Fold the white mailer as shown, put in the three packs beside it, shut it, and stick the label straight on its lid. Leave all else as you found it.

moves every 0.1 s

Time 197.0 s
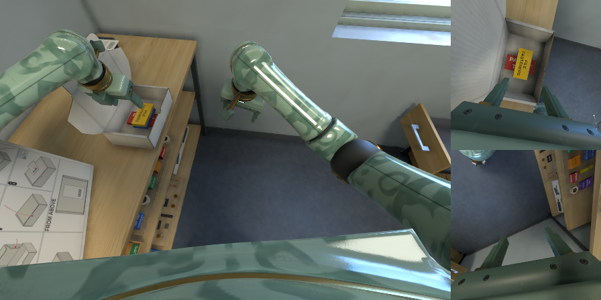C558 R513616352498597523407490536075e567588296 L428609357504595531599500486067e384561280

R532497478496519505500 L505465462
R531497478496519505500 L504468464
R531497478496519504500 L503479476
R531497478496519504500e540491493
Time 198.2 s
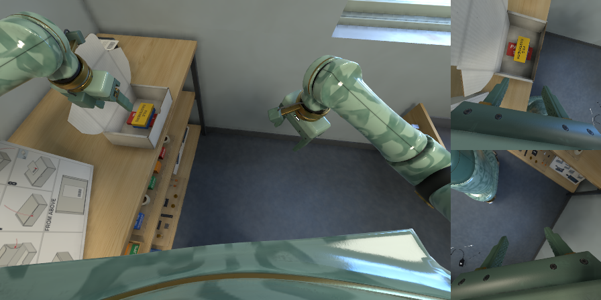C558 R543613331493599513450485585075e602584283 L429597343505595530599500486067e377554275

hold
hold
B501498504
B503493512
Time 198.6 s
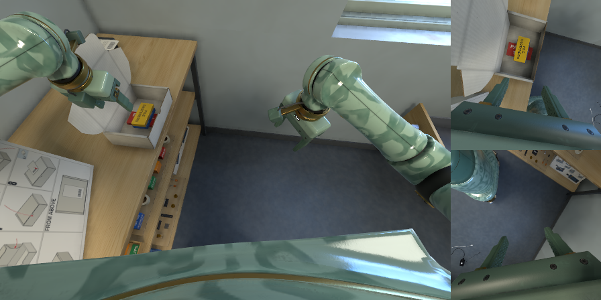C558 R543613331493599513450485585075e602584283 L429597343505595530599500486067e377554275

B506488521
L501499500500500501500 B508483530
B510478538
B512473547
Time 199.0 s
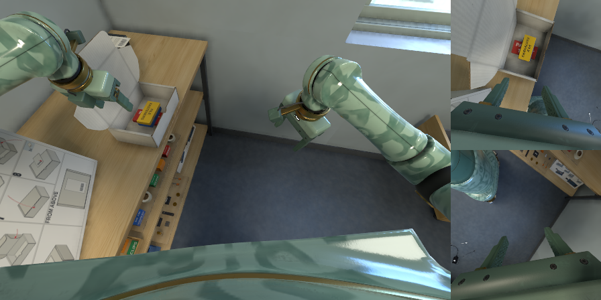C558 R543613331493599513450485585075e602584283 L429597343504595530599500486067e377554275

B515470554
L501500500 B517466561
B519463566
B521460572
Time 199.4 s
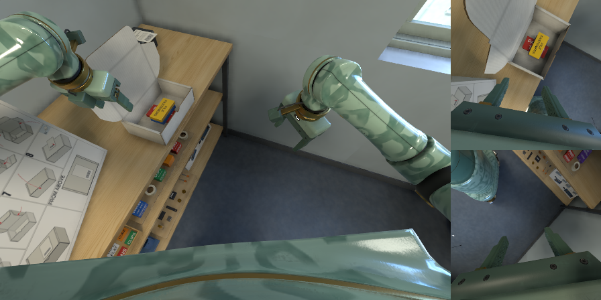C558 R543613331493599513450485585075e602584283 L429597343504595530599500486067e377554275

B523457577
B524455581
B524453584
B525453585
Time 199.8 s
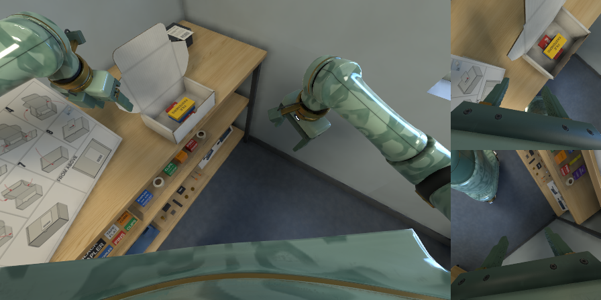C558 R543613331493599513450485585075e601584283 L429597343504595530599500486067e377554275

B525452586
B525452586
B525453585
B525454583
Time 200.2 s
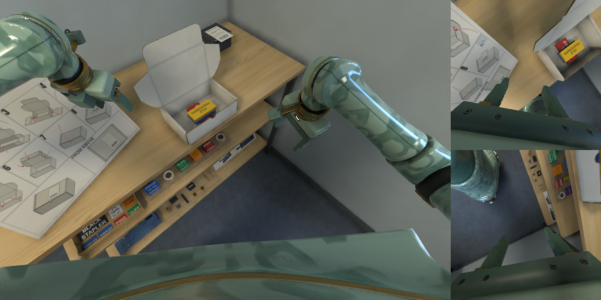C558 R543613331493599513450485585075e601584283 L429597343504595531599500486067e377554275

B524456580
B522458576
B520460572
B519462567
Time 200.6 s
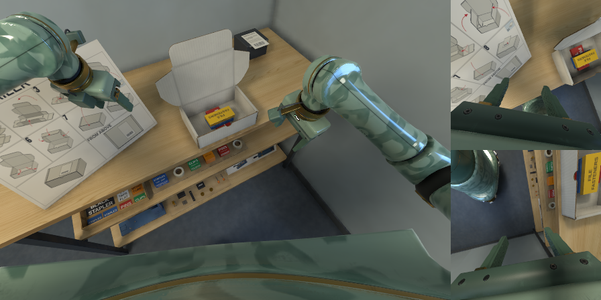C558 R543613331493599513450485585075e602584283 L429597343504595530599500486067e377554275

B517466560
B515470553
B512474546
B510479538
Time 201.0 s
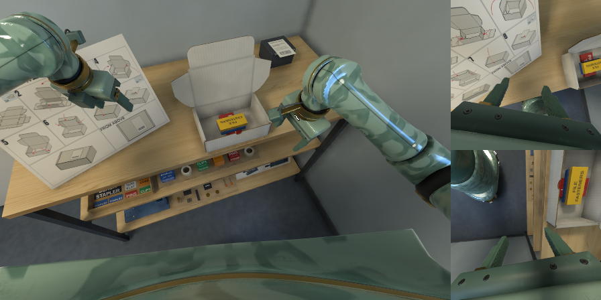C558 R543613331493599513450485585075e601584283 L429597343504595530599500486067e377554275

B508484529
B506488520
B503493511
hold
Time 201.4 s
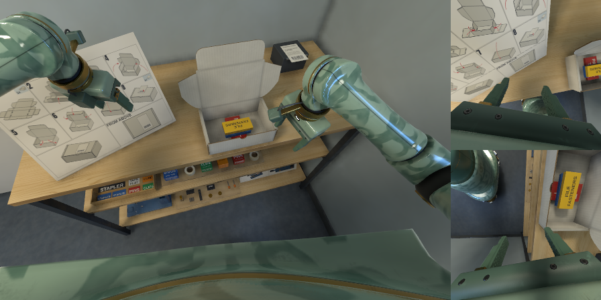C558 R543613331493599513450485585075e601584283 L429597343504595530599500486067e377554275

hold
hold
hold
hold
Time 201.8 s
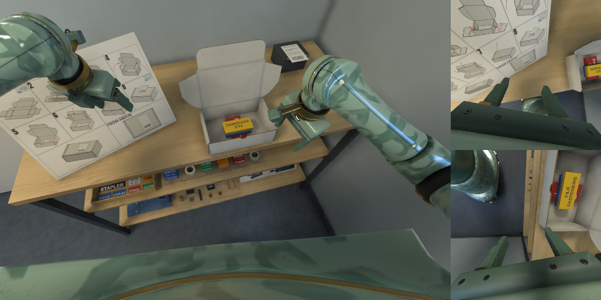C558 R543613331493599513450485585075e602584283 L429597343504595530599500486067e377554275

hold
hold
R507493515499507502485 L518497513499507499493
R515487531497515504500 L536494528498513499500
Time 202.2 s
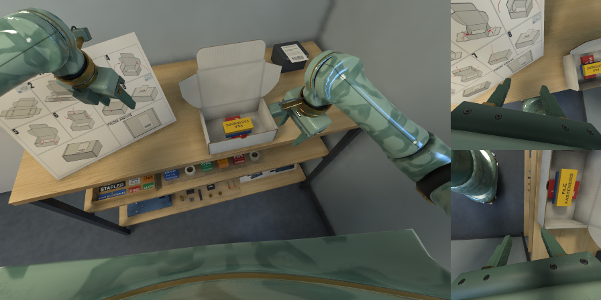C558 R545612335492599513456485589060e602583284 L434596347507595529598499480060e380555278

R520484540496518505500 L545493536497517499500
R519484539496518505500e496487516 L545493535498517499500
R517482538497518505500 L544492533498517499500
R517482538497518505500 L544492533498517498500
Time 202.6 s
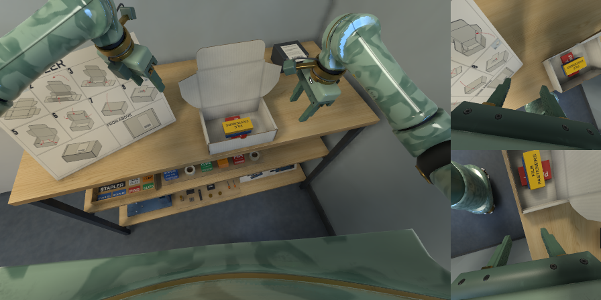C558 R552605351488599509482489598060e601577291 L452593361514596522590496457060e396555293

R518483539497518505500 L544492534498517498500
R518484538497518505500 L542493532499515499500
R518483538497519505500 L527495520500510500500
R515483537497519505500e483483520 L510497507
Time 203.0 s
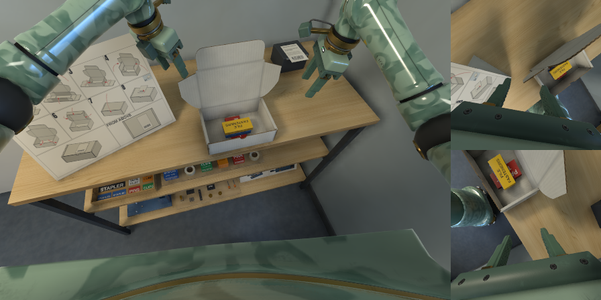C558 R560598367483598507509494599060e597570298 L466591371519597517581494442060e414552303

R501484535497518504500e476484522
R485487532497518504500
R473489530497518504500
R468489529497518504500
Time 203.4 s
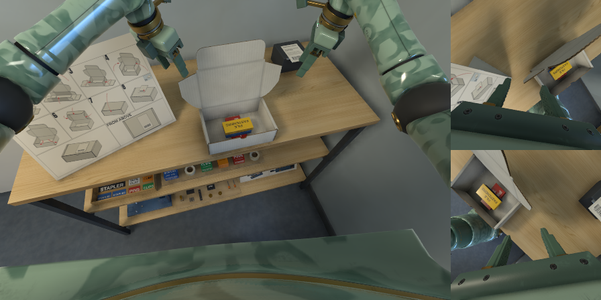C558 R554593380478597507534501594060e586562308 L466591371519596518581494442060e415552303

R465489528497518504500
R466490526498517504500
R477494517499511503500
hold
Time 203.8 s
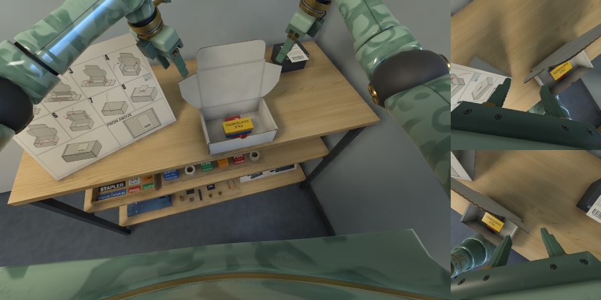C558 R543590389475597508552507585060e572552315 L466591371520596518581494442060e415552303

hold
hold
hold
R499499500
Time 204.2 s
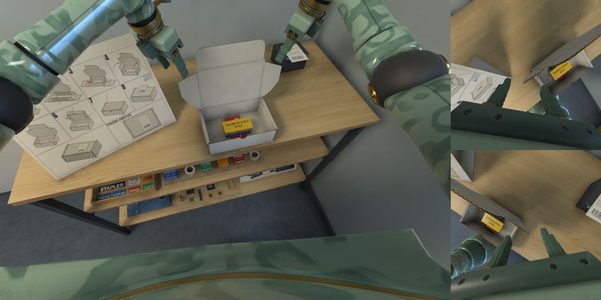C558 R543590389475596508552506586060e572552315 L466591371520596518581494442060e415552304

L499500499
hold
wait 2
R495513497 L506513500
R490527496 L512527501
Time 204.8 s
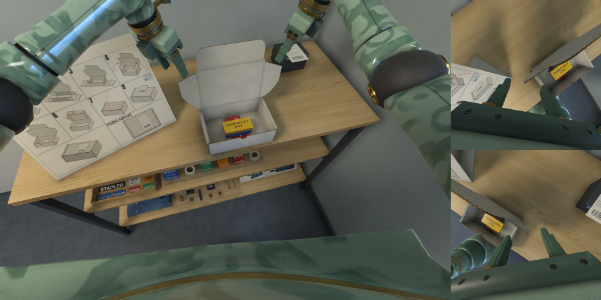C558 R543591389475596509552506586060e571553315 L466593372519596518581494442060e415553304

R488535495 L515535501
R489531494501499500460 L515531499500500500460
R492519484502499500460 L515519488502500500460
R497506475504501501460 L514505478504499500460
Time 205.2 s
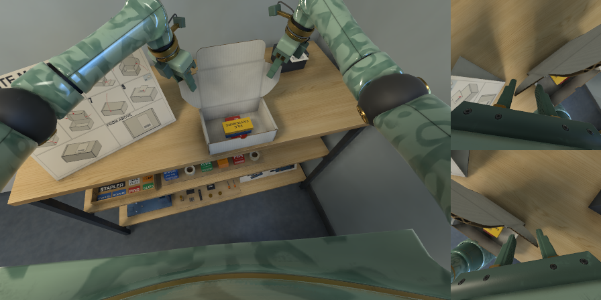C558 R538604386475596509551505586027e572563311 L473605370519596518581495442024e419559302

R499500476506507502473 L511499479506492501476
R498501483506514502500 L509500487506485501500
R502502490506518502500 L504502493506481501500
R501502491506518502500 L504502493506481501500
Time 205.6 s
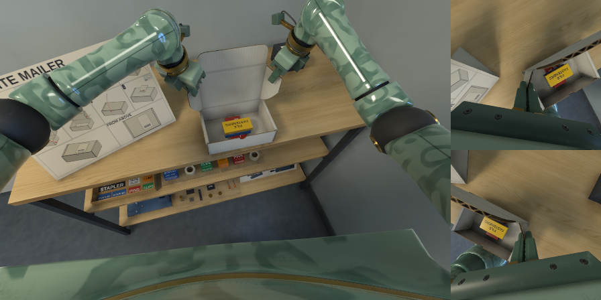C558 R536604378475594522563499577002e582573304 L477605364514595530589501455002e415562301

R500502490506518502500 L504502492506480501500
R500503490507519503500 L504502492506480500500
R499503491507518504500 L505502493506481499500
R499504492506518505500 L505503493506481499500
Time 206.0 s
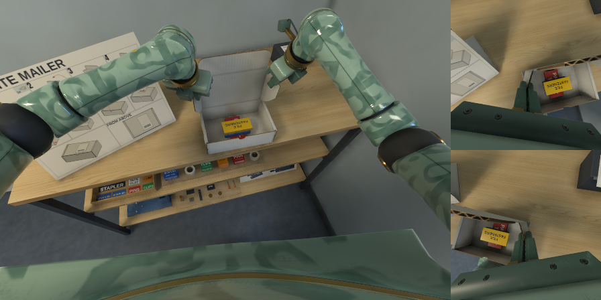C558 R536605374478590537581495559002e587580297 L479606361504591542598505481002e416564300

R499504492506518505500 L506503493507481498500
R499505492506518506500 L506503493507482498500
R499505492507517506500 L507503494507483498500
R499506491507516506500 L507504493508483498500
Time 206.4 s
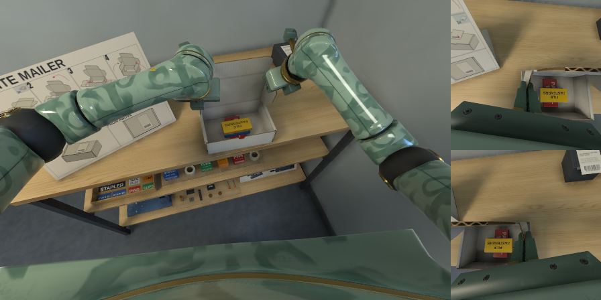C558 R535606371483584551593497537002e588586291 L482607358493585552600504507002e420567300

R499508491509515507500 L507506492510484498500
R499509490510514508500 L507507491512486498500
R500511490511511508500 L506509491513488499500
R501512491512508507500 L506510491514491500500
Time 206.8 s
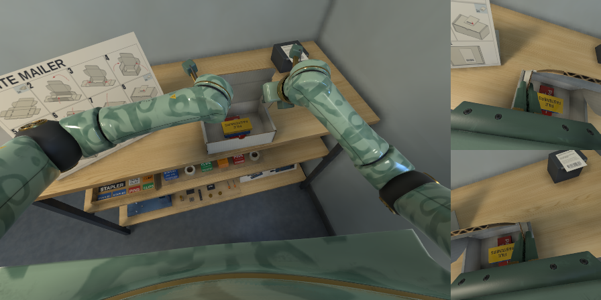C558 R534609367486573567598503518002e590593281 L484610355483574565596498528002e425573298

R503514490514504506500 L505512490515495502500
R504516490516501504500 L504513490517499504500
R504517491517498503500 L503514490517502507500
R504518492516497502500 L502515491517503508500
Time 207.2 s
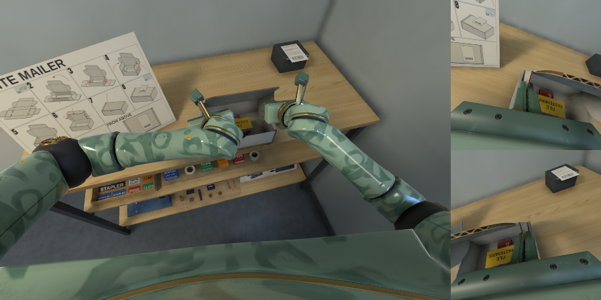C558 R535614363483553583598505517002e595598267 L486615351478555581595494530002e427580294

R504518493516497501500 L501515492516503508500
R503517493515497500500 L500514493515503508500e507509494
R502512495508497499500 L500509495510502506500e505504497
R501507497502499499500
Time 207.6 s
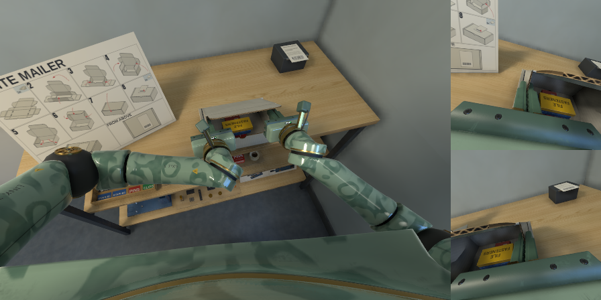C558 R536619360478532592597502522002e597601256 L486621348478535591597498524002e429583291

hold
hold
L500499500500500501516
L500498497500500502500
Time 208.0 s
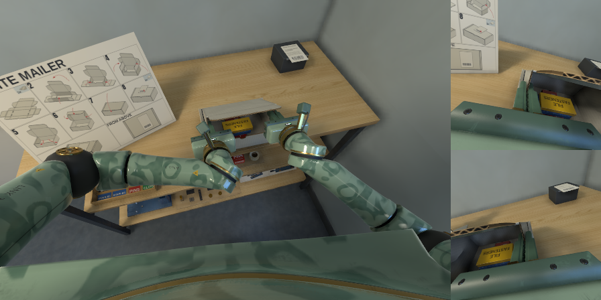C558 R536619360478532592597501522002e596601255 L486621348478534591597499524014e429583291

L505494479
L506489463499500500500
L488486472493498498500e484510487
L465487494487496496500e466494496
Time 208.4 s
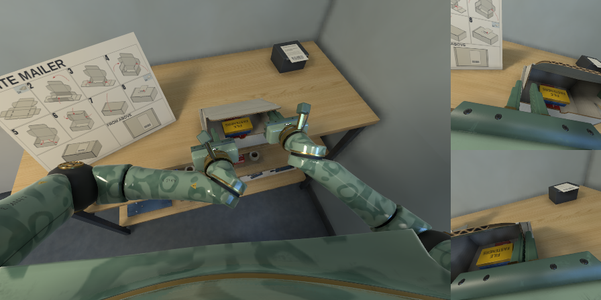C558 R536619360478532592597501522002e596601256 L486617338478538590597500524018e426588287

L452488508483495495500e456485500
L452489510482496495540e456481499
L467491513483500494540
L484493518485504492539
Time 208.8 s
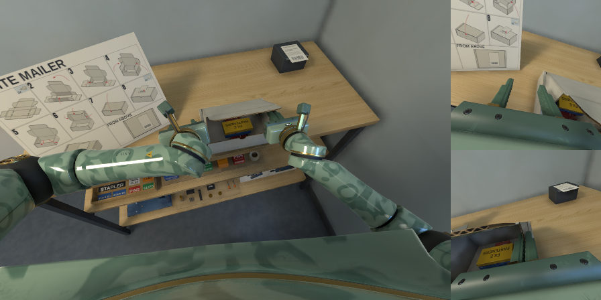C558 R536620360478532592597501522002e597601256 L468613342478560577596499528058e410580287

L495495521486506490500
L498495521486507490500
L498495521486507490500
L498495521486507490500
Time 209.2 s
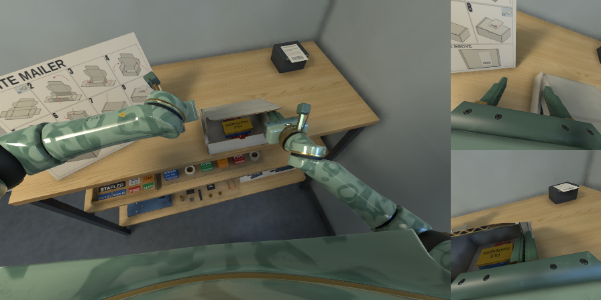C558 R536620360479532592597501522002e596601255 L467611350494577564597491521075e403571290

L499495521486508489500
L500495520486508489500
L505497519489511490500
L511501518493514491500
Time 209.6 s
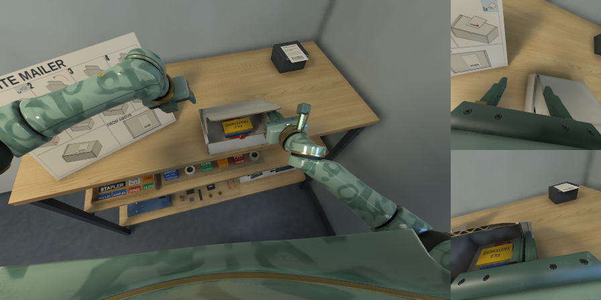C558 R536620360479532592597501522002e596601255 L467610359513587547597480512075e401565292

L514504517495516491500
L515505516495516491500
L515504515496516491500
L515504515496516491500
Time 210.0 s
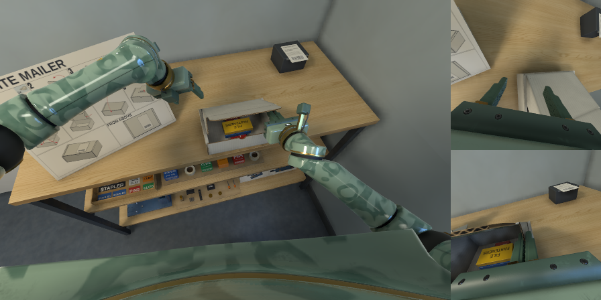C558 R536620360479532592597501522002e596601255 L473612366533587535594467492075e405566294

L515504516496516491500
L515504516496516491500
L514503515496516491500
L513503514496515491500
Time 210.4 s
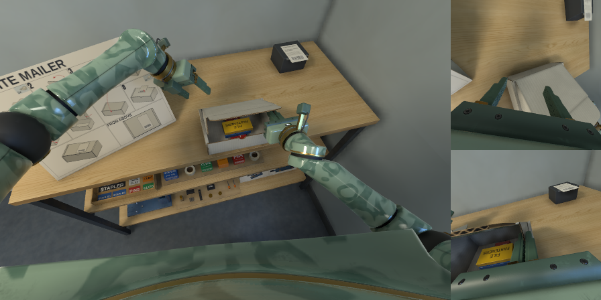C558 R536620360479532592597501522002e596601255 L480613372551583520585454475075e415566299

L509502508498510494500
hold
L499500500
hold
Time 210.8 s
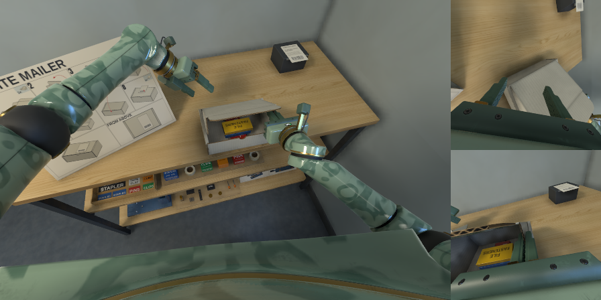C558 R536620360479532592597501522002e596601255 L482613375557581514580449468075e421565301

L502502501
L513512501501500497500
L524523501502501493500
L527527499502501493500
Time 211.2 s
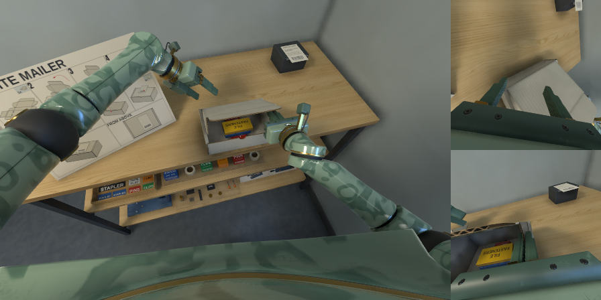C558 R536620360479532592597501522002e596601255 L487618375561578514577446467075e426568301

L524524498501500494500
L516517495
L509511493
L503506494501500500500
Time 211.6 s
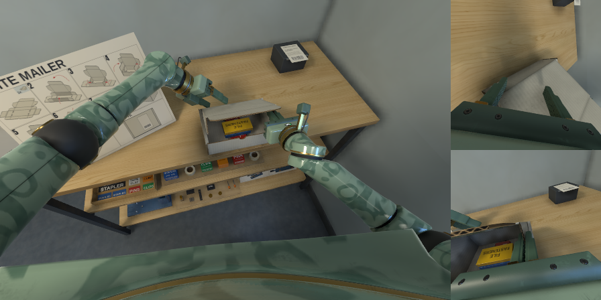C558 R536620360479532592597501522002e596601255 L494626373565574515574442467075e431572299

R500503501498500500516
R499503499498499499500
R500500495499499498500
R504494476
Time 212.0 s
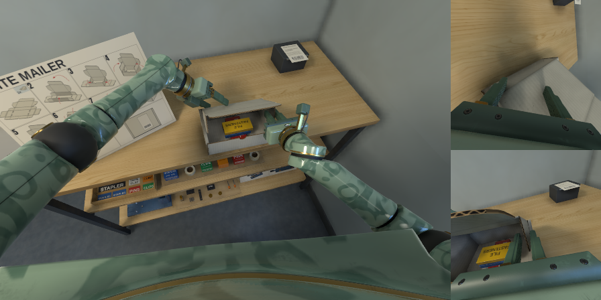C558 R536620359478534592597501523018e597601255 L494627372565574515574442466075e430573298

R512488462499500498500
R524482476494499495500
R533479500488497492482
R537477515485496490500
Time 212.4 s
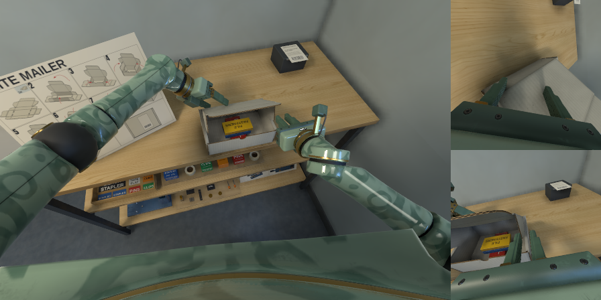C558 R544614351479543588597497525012e609594253 L494626372565574515574442466075e430573299

R534478515484495489500
R521480507486492489500
R508482500488489489500
R501484497489487490500
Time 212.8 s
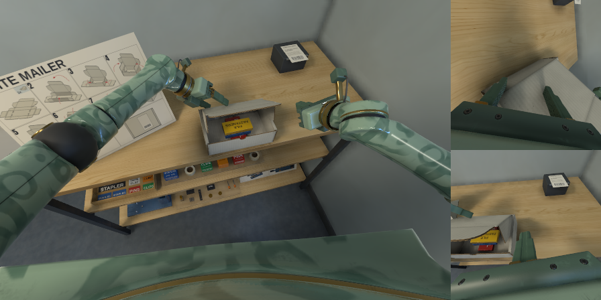C558 R554606354478562575592488537000e620578264 L494626372565574515574442466075e430573299

R500485497489487490500
R501485497489487490500
R501485496489487490500
R501485495489487490500
